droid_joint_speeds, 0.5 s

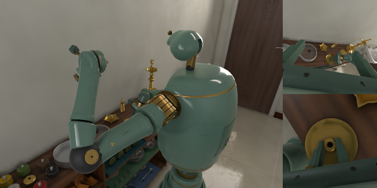R joints 43 33 -58 97 -145 77 -41, 473 -88 821, 18 44 -88, 93 -37 0, 25. L joints 40 80 21 131 -100 90 16, 381 295 1323, 72 -51 -47, -35 -85 38, 110. Torso joints 347. Base. Camera -266 792 1621, 54 -71 -45, -79 -61 2

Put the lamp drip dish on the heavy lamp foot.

[0.05, 0.06, 0.01, 0.11, 0.01, 0.09, 0.05, 0.86, 0.00, 0.00, 0.01, 0.00, 0.00, 0.00, 0.00, 0.00, 0.000, 0.000, 0.000, 0.000]
